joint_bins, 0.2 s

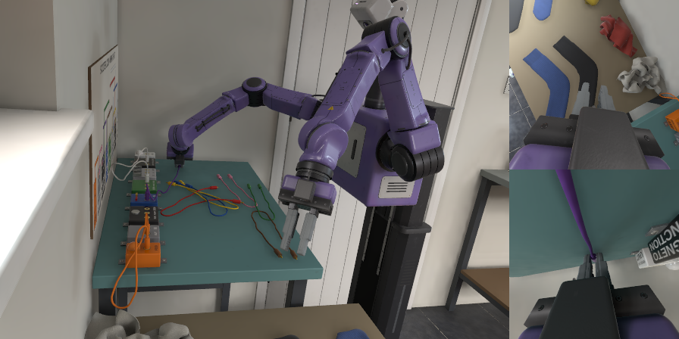R joints 106 50 47 83 -75 -110 -11, 529 -499 839, -10 -70 -71, 99 -15 1, 10. L joints 162 -14 -27 124 16 -21 28, 466 445 993, 34 42 -84, 77 -64 -1, 20. Torso joints 686. Base. Camera 777 1058 1349, -32 -90 -31, -95 30 11

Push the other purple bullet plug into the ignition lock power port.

130 129 128 129 130 126 128 1 128 128 128 128 128 128 128 55 128 128 128 128
